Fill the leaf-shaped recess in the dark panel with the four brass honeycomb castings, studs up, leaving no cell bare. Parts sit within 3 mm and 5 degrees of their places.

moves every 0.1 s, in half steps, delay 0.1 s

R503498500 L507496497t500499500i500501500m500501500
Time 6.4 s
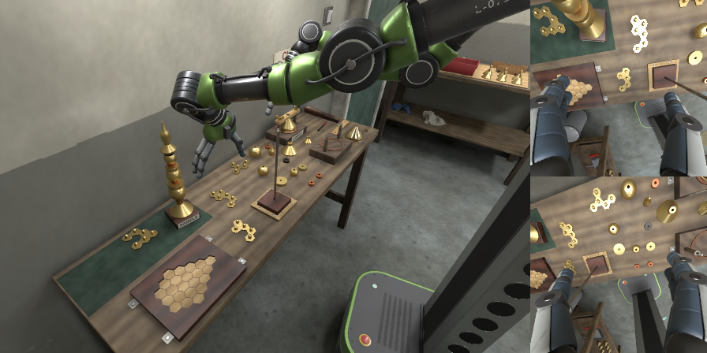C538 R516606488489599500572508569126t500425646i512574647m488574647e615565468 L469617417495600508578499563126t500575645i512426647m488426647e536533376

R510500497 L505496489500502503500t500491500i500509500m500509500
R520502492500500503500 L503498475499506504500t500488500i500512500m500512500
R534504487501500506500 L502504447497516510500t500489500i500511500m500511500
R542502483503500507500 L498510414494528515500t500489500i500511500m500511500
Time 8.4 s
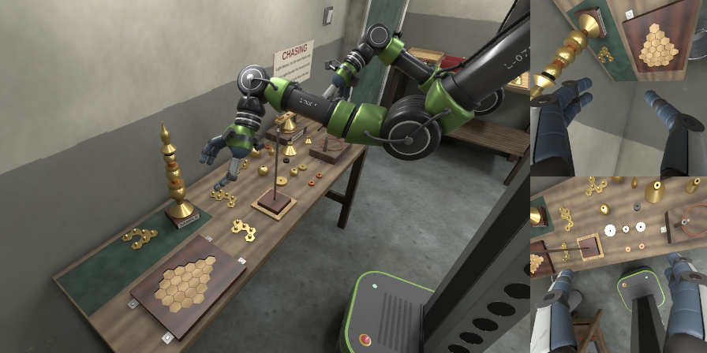C538 R554600473471595507569516570126t500425646i512574647m488574647e657578452 L468608395438578496534522409074t500546646i512455647m488455647e570565373

R535482486502500504500 L532444506496566519500
R529484487502500504500 L528452506498554516500
R521490491 L519466504499538512500
R515494493 L512480504500522507500
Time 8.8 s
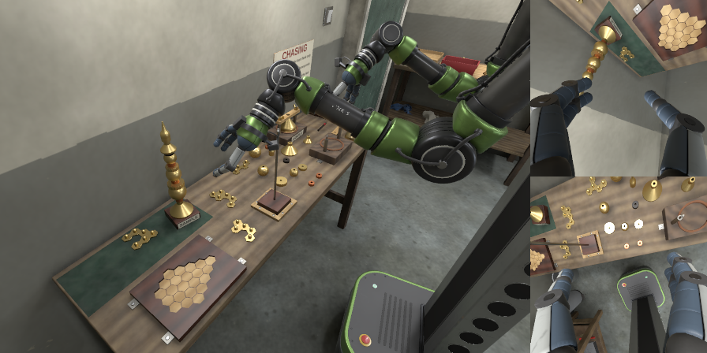C538 R559598471469595508569516570126t500425646i512574647m488574647e663578449 L473599396433572517497521402074t500546646i512455647m488455647e584573366

hold
hold
hold
hold
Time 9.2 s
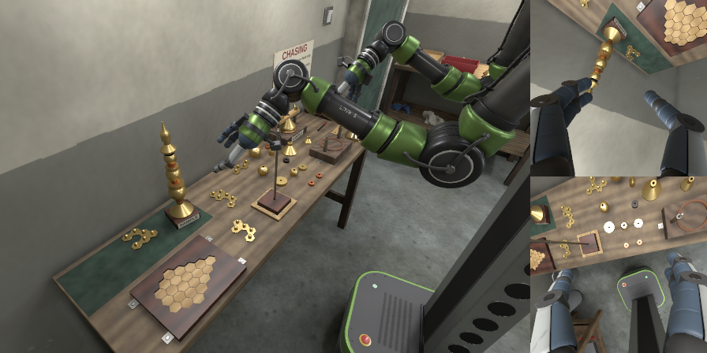C538 R560597470469595508569517570126t500425646i512574647m488574647e665578449 L473598397433571522490521403074t500546646i512455647m488455647e588574364

hold
hold
L504498498
R504498498
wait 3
B501500499
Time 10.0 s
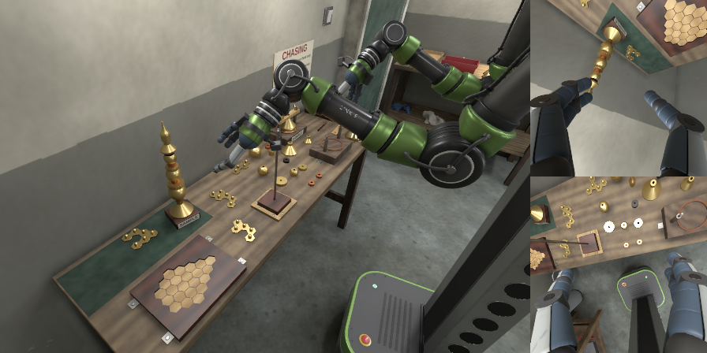C538 R561597470469595508569517570126t500425646i512574647m488574647e665578448 L474598397433571522490521403074t500546646i512455647m488455647e588574364

B504499491
B511496478
B519494462
B526491449
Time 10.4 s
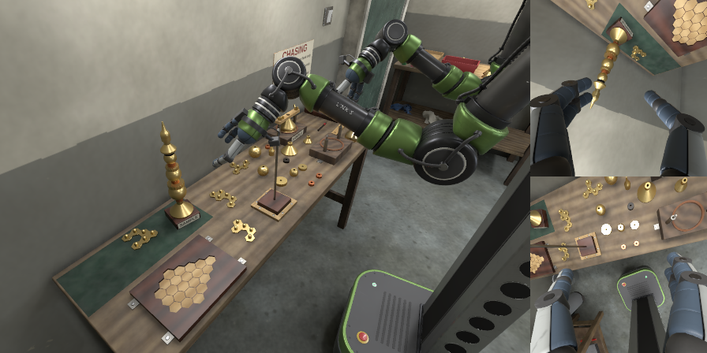C538 R562597475469595510572516568126t500425646i512574647m488574647e665578450 L472597405434570525486521403074t500546646i512455647m488455647e586574367

L497500508 B530489438
B534487431
B536487426
B536487425
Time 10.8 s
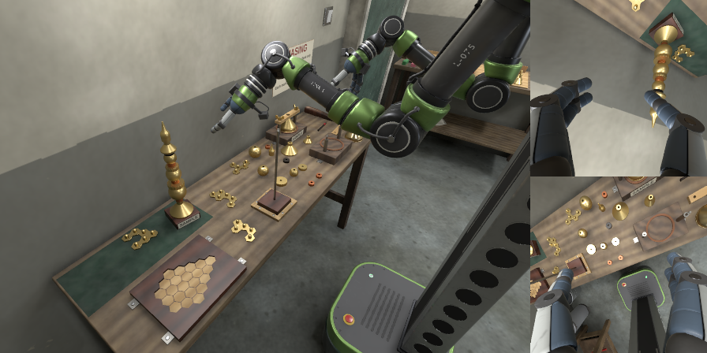C538 R569597502472595515583516553126t500425646i512574647m488574647e666578456 L467598450439571537469521407074t500546646i512455647m488455647e573574389

B534487428
B531488435
B527490445
B521493457
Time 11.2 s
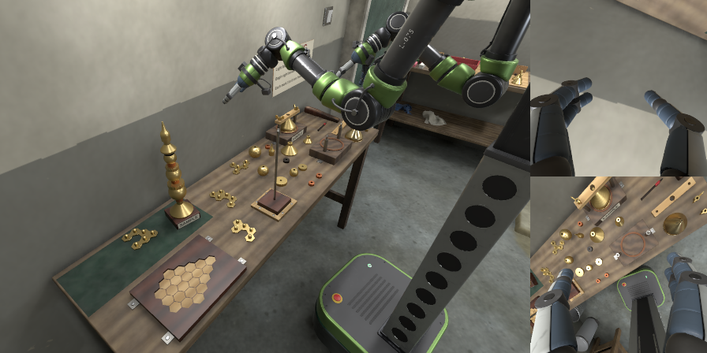C538 R583597528475595520592517535126t500425646i512574647m488574647e669578464 L473597498448571548451521416074t500546646i512455647m488455647e564574417

B514495471
B507498486
hold
R500496493
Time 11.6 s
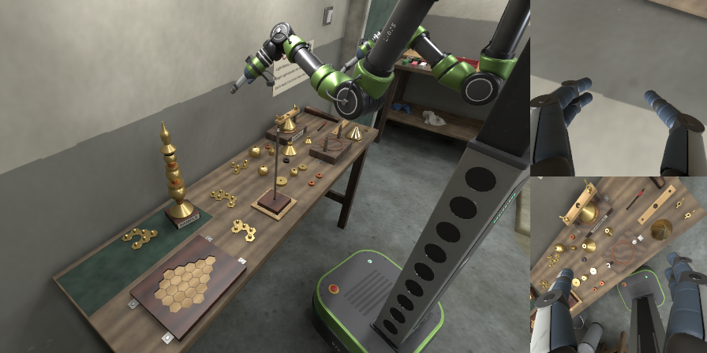C538 R590597537477595522594517528126t500425646i512574647m488574647e671578467 L478597515451571551445521419074t500546646i512455647m488455647e562574430

hold
hold
hold
hold
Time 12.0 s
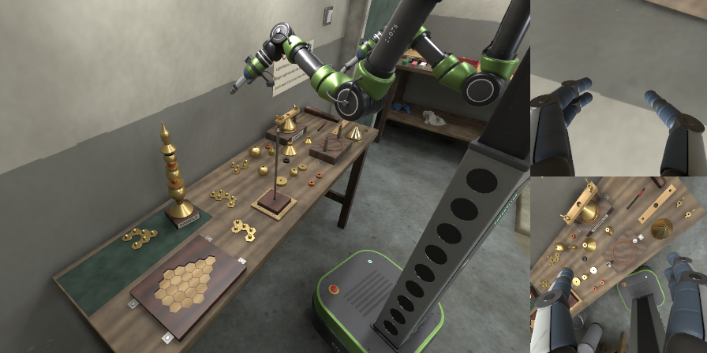C538 R589597536477595523594516528126t500425646i512574647m488574647e671578467 L478597514452571552445521419074t500546646i512455647m488455647e562574430

hold
hold
hold
L502498497
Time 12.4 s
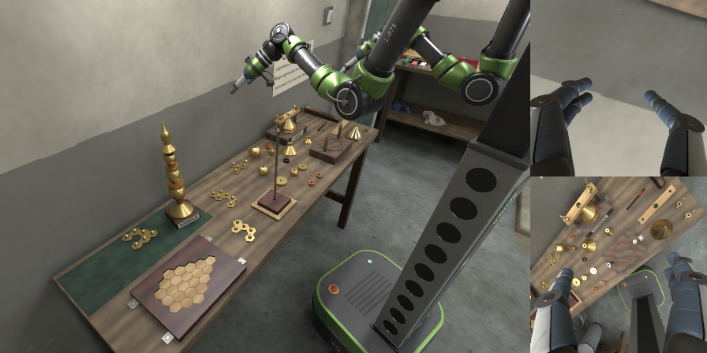C538 R589597537477595522594517528126t500425646i512574647m488574647e671578467 L478597514451571552445521419074t500546646i512455647m488455647e562574430

hold
hold
hold
R501502498 L501500498
